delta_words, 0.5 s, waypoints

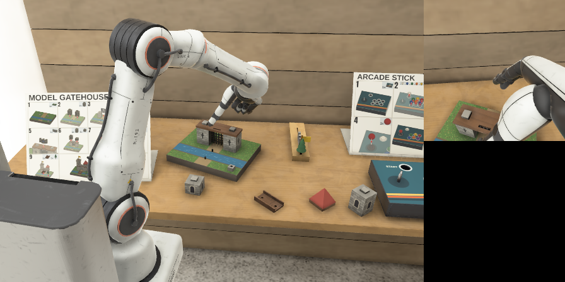R 30 619 1199, -49 83 27, 47 -1 88, 136, tips 22 -15 175, 33 145 178, 9 145 178, -14 57 94, -30 56 84. Base. Camera 794, -1 53 85, 100 1 0

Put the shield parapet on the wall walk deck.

R right 18 up 28 tipnear 2 cw 7 tipright 3 close 11t500512501i500494500m500496500r500500500l500499500 B500500500
